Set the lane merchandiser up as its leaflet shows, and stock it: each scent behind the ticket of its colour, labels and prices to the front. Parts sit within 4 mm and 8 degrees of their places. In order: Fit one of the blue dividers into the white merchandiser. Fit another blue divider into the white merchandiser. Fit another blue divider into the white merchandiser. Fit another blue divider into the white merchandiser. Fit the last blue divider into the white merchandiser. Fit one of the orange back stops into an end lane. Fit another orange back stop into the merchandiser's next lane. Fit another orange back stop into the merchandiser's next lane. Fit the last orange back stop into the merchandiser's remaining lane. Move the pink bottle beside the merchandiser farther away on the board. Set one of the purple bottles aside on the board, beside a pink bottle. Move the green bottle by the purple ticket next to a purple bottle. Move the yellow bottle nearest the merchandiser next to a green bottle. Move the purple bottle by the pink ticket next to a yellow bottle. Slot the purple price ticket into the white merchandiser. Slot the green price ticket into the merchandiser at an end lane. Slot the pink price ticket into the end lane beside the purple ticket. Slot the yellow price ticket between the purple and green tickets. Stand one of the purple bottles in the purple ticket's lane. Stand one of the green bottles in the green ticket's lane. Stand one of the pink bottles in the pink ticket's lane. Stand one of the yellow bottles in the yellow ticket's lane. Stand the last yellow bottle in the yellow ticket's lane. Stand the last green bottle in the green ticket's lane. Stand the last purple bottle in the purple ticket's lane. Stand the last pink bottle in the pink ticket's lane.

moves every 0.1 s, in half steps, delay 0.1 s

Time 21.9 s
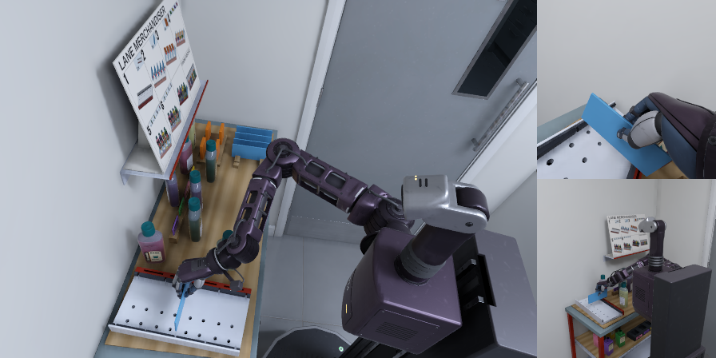C547 R471707338475594477404472493000t513535603i518545605m504543605r490541602l478540591e529654411

R500508497501502498500
R499514494500504497500
R498520493498504496500
R498522493499506494500
R498522493499506494500
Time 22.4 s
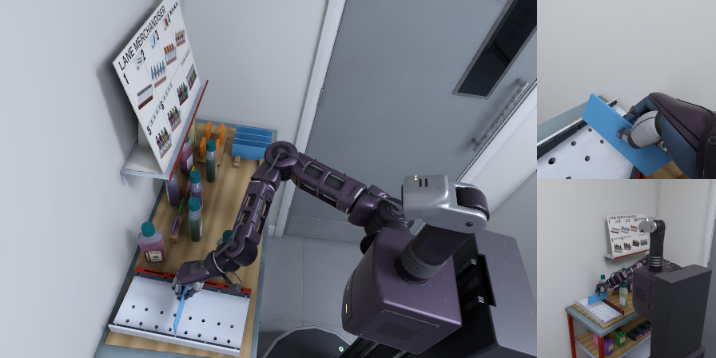C547 R470711338476594477403475496000t513535603i518545605m504543605r490541602l478540591e528657409

R498516493
R498510496501502498500
hold
hold
hold
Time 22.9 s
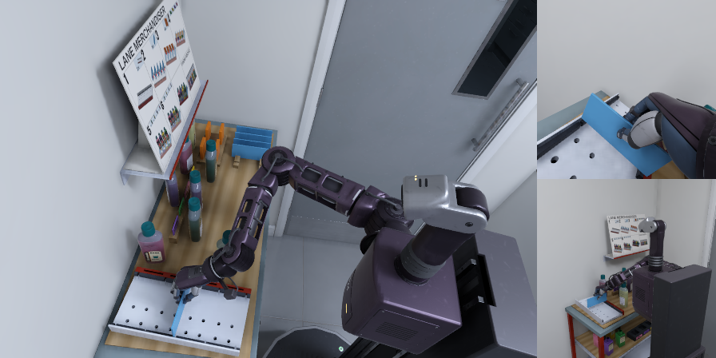C547 R470714337478595478403477498000t513535603i518545605m504543605r490541602l478540591e527658408

R503500497498500499500
R503502497
R501506498
R501508498
R503508497497500500500
R501508496
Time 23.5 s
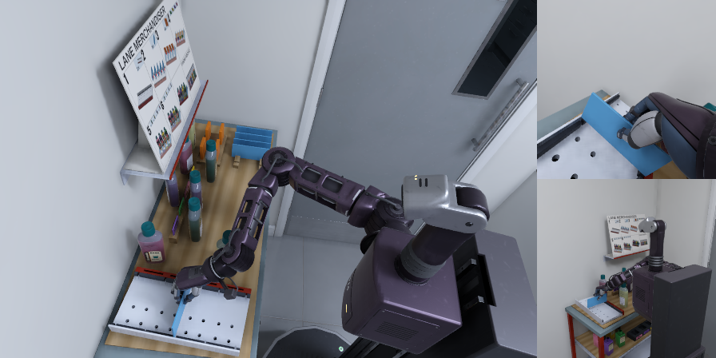C547 R470716337479595477403478498000t513535603i518545605m504543605r490541602l478540591e527660408

hold
hold
Rt498533480m501487493l502499500
hold
hold
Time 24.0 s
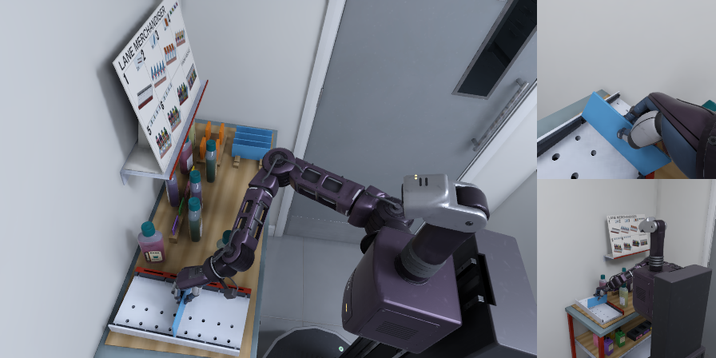C547 R470716338478595475403478499000t512534603i518545605m503543605r490541602l478541591e527660408

R501500496
R503500497
hold
hold
R501500496501500498500
